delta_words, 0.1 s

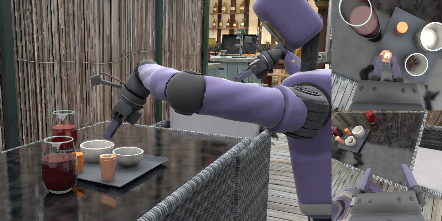R 258 128 1399, -84 54 -2, 3 9 100, 68. L -137 230 972, -53 85 5, 17 5 98, 19. Camera 1087, 0 17 98, 100 -1 0

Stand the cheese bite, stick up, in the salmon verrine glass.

R right 0 tipaway 0 L right 11 up 27 near 1 tipleft 3 open 9
